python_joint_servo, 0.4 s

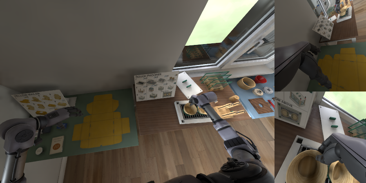R joints -9 46 82 41 -61 26, 344 -584 980, -32 18 -93, 81 -46 -37, 0, tips 15 38 124, 21 54 125, 5 52 125, -12 42 56, -28 40 51. L joints 6 51 121 78 -82 -31, 435 339 1214, 0 0 -100, -50 87 0, 96, tips 15 12 123, 26 -105 124, 5 -106 125, -16 -106 122, -40 -102 103. Torso joints 709. Base. Head -17 63. Camera 220 -19 1802, 43 -13 -89, -30 -95 0
right.servo_j([-0.165, 0.806, 1.434, 0.707, -1.072, 0.461])
right.gripper.move(0.000)
right.move_thumb(0.015, 0.038, 0.124)
right.move_index(0.021, 0.054, 0.125)
right.move_middle(0.005, 0.052, 0.125)
right.move_ring(-0.012, 0.042, 0.056)
right.move_little(-0.028, 0.040, 0.051)
left.servo_j([0.096, 0.891, 2.107, 1.358, -1.436, -0.550])
left.gripper.move(0.096)
left.move_thumb(0.015, 0.012, 0.123)
left.move_index(0.026, -0.105, 0.124)
left.move_middle(0.005, -0.106, 0.125)
left.move_ring(-0.016, -0.106, 0.122)
left.move_little(-0.040, -0.102, 0.103)
torso.move(0.709)
base.move(0.000, 0.000, 0.000)
head.move(-0.301, 1.100)

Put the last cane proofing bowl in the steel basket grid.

right.servo_j([-0.096, 0.782, 1.308, 0.768, -1.087, 0.348])
right.gripper.move(0.001)
right.move_thumb(0.017, 0.056, 0.118)
right.move_index(0.020, 0.046, 0.121)
right.move_middle(0.005, 0.044, 0.121)
right.move_ring(-0.012, 0.043, 0.056)
right.move_little(-0.027, 0.039, 0.051)
left.servo_j([0.095, 0.892, 2.107, 1.359, -1.435, -0.549])
head.move(-0.298, 1.100)
